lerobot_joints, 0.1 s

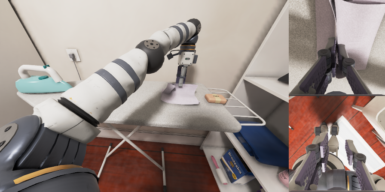R joints 169 30 87 92 -36 -111 71, 277 -114 1126, 0 1 -100, 0 -100 -1, 30. L joints 133 17 62 18 -59 -108 -49, 549 296 945, -9 -8 -99, -75 -65 12, 2. Torso joints 384. Camera 118 68 1163, 53 64 -55, 77 -64 0
{"right_j1.pos": 169.2, "right_j2.pos": 29.5, "right_j3.pos": 86.8, "right_j4.pos": 91.8, "right_j5.pos": -36.5, "right_j6.pos": -111.0, "right_j7.pos": 71.5, "right_grip.pos": 25, "left_j1.pos": 132.6, "left_j2.pos": 17.2, "left_j3.pos": 61.6, "left_j4.pos": 18.0, "left_j5.pos": -58.7, "left_j6.pos": -108.2, "left_j7.pos": -49.1, "left_grip.pos": 2, "t1.pos": 384.1}

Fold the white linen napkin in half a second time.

{"right_j1.pos": 168.9, "right_j2.pos": 29.7, "right_j3.pos": 86.7, "right_j4.pos": 92.1, "right_j5.pos": -36.6, "right_j6.pos": -110.8, "right_j7.pos": 71.5, "right_grip.pos": 25, "left_j1.pos": 132.6, "left_j2.pos": 18.5, "left_j3.pos": 56.8, "left_j4.pos": 21.6, "left_j5.pos": -54.3, "left_j6.pos": -104.6, "left_j7.pos": -49.8, "left_grip.pos": 0, "t1.pos": 385.2}
